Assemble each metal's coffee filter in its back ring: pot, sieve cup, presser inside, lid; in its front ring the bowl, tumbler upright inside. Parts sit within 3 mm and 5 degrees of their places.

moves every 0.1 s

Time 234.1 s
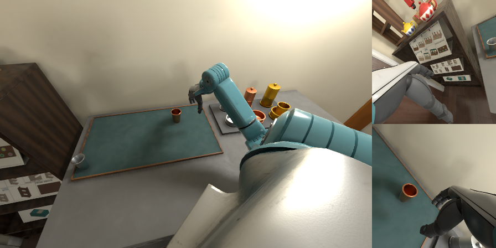C545 R510605391502600502459499591064t515508624i521586626m504587626e565597325 L376579252500600500579500438096t515512623i521394624m504394625e395565172 E448545

R448495503499489501500
R451497503499491501500
R460502502499493502500
R470508502500495502500
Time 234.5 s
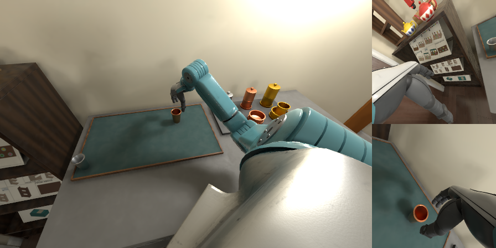C545 R491605392500600500449500586064t515507624i521586626m504587626e553594333 L376579252500600500579500438096t515512623i521394624m504394625e396565172 E448545

R484512501500497501500
R494512500
R500508500
hold
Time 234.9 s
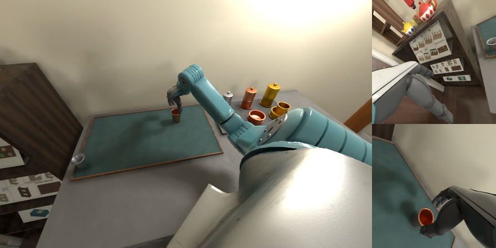C545 R489609392500600500447500585064t515507624i521586626m504587626e551595332 L376579252500600500579500438096t515512623i521394624m504394625e395565172 E448545

R500501500
hold
hold
hold
R501506500t500505500i500496500m500495500
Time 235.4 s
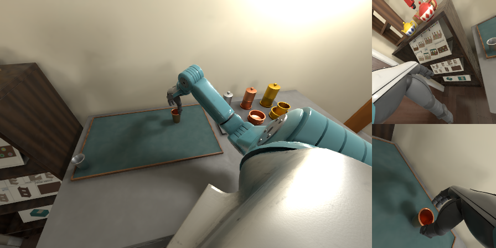C545 R488609392500600500447500585064t515507624i521586626m504587626e551595332 L376579252500600500579500438096t515512623i521394624m504394625e395565172 E448545

R501513500
R500518500i500495500m500495500
R500519500t500504500i500495500m500495500
R500516500t500504500i500495500m500495500
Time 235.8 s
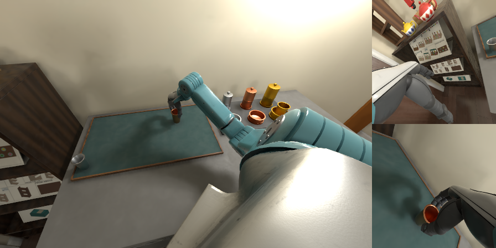C545 R489617392500600500447500585052t515513624i521580626m504580626e552597330 L376579252500600500579500438096t515512623i521394624m504394625e395565172 E448545

R500511499t500504500i500495500m500494500
R500506499t500504500i500495500m500494500
R500503500t500504500i500495500m500494500
Rt500504500i500494500m500494500
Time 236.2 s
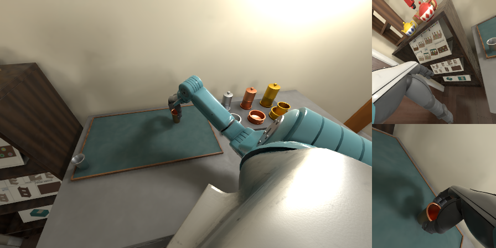C545 R489619392500600500447500585041t516518625i521574626m504573626e553598328 L376579252500600500579500438096t515512623i521394624m504394625e395565172 E448545

Rt500504500i500494500m500494500
Rt500499500i500494500m500500499
Rt500506499i500497499m500498499
Rt500513498i500494498m500497498
